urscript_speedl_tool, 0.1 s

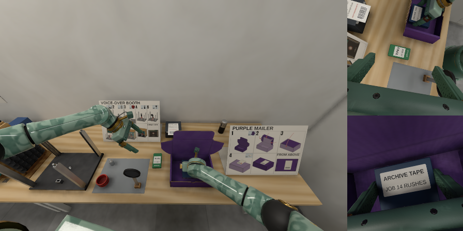R 101 707 351, 0 87 48, 100 1 0, 102. L -181 494 378, 56 83 2, 3 1 -100, 110. Base. Camera 732, 0 66 76, 100 0 0

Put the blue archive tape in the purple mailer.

speedl(in_tool([0.000, 0.000, 0.000, 0.00, 0.00, 0.00]), a=5) # right
rq_move(43) # right
speedl(in_tool([0.000, 0.000, 0.000, 0.00, 0.00, 0.00]), a=5) # left
rq_move(0) # left
set_base([0.000, 0.000, 0.00])
